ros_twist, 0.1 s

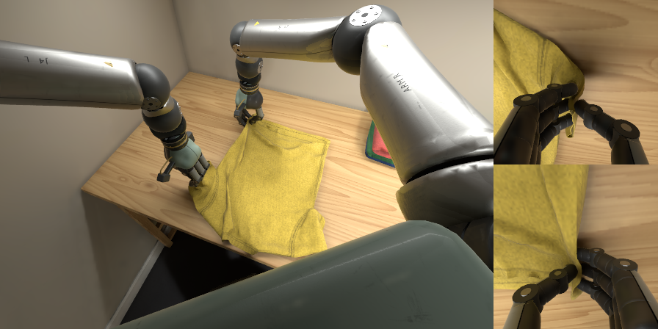R 681 -215 37, 6 -4 -100, 63 77 1, 0, tips 0 -7 142, 23 7 144, 0 11 146, -23 6 145. L 486 25 65, -4 -5 -100, 64 77 -7, 0, tips 0 7 142, 23 -7 144, 0 -11 146, -23 -7 144. Base. Head -18 55. Camera 124 -23 596, 54 -18 -82, -31 -95 0

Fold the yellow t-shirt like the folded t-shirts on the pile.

right_twist: {linear: {x: -0.023, y: -0.030, z: 0.036}, angular: {x: 0.09, y: -0.04, z: 0.01}}
right_gripper: {position: 0.000}
right_thumb: {thumb_x: 0.000, thumb_y: 0.000, thumb_z: 0.000}
right_index: {index_x: 0.000, index_y: 0.000, index_z: 0.000}
right_middle: {middle_x: 0.000, middle_y: 0.000, middle_z: 0.000}
right_ring: {ring_x: 0.000, ring_y: -0.015, ring_z: 0.000}
left_twist: {linear: {x: -0.051, y: -0.058, z: 0.076}, angular: {x: 0.00, y: 0.00, z: 0.00}}
left_gripper: {position: 0.001}
left_thumb: {thumb_x: 0.000, thumb_y: -0.010, thumb_z: -0.003}
left_index: {index_x: 0.000, index_y: 0.000, index_z: 0.000}
left_middle: {middle_x: 0.000, middle_y: 0.000, middle_z: 0.000}
left_ring: {ring_x: 0.000, ring_y: 0.000, ring_z: 0.000}
cmd_vel: {linear: {x: 0.000, y: 0.000}, angular: {z: 0.00}}
head: {pan: 0.00, tilt: 0.00}
